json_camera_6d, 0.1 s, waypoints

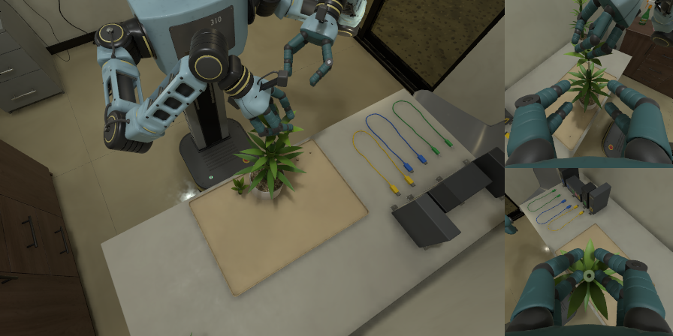R 67 -103 595, 64 41 65, -15 90 -41, 14, tips 19 -15 131, 19 15 131, -19 16 131, -19 -16 131. L 118 -226 636, -37 90 22, -90 -41 17, 50, tips 19 33 131, 19 -33 131, -19 -33 131, -19 32 131. Base. Camera 908, 1 -42 -91
{"right": {"position": [0.067, -0.103, 0.595], "rotation": [0.754, -0.167, -0.635, -0.148, 0.899, -0.413], "gripper": 0.014, "thumb": [0.019, -0.015, 0.131], "index": [0.019, 0.015, 0.131], "middle": [-0.019, 0.016, 0.131], "ring": [-0.019, -0.016, 0.131]}, "left": {"position": [0.118, -0.226, 0.636], "rotation": [-0.245, 0.130, -0.961, -0.895, -0.411, 0.173], "gripper": 0.050, "thumb": [0.019, 0.033, 0.131], "index": [0.019, -0.033, 0.131], "middle": [-0.019, -0.033, 0.131], "ring": [-0.019, 0.032, 0.131]}, "base": [0.000, 0.000, 0.000]}

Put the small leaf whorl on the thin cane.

{"right": {"position": [0.067, -0.100, 0.600], "rotation": [0.755, -0.170, -0.634, -0.147, 0.898, -0.415], "gripper": 0.014, "thumb": [0.019, -0.015, 0.131], "index": [0.019, 0.015, 0.131], "middle": [-0.019, 0.012, 0.130], "ring": [-0.019, -0.012, 0.130]}, "left": {"position": [0.118, -0.226, 0.636], "rotation": [-0.245, 0.131, -0.961, -0.895, -0.411, 0.172], "gripper": 0.051, "thumb": [0.019, 0.033, 0.131], "index": [0.019, -0.033, 0.132], "middle": [-0.019, -0.033, 0.132], "ring": [-0.019, 0.033, 0.131]}, "base": [0.000, 0.000, 0.000]}
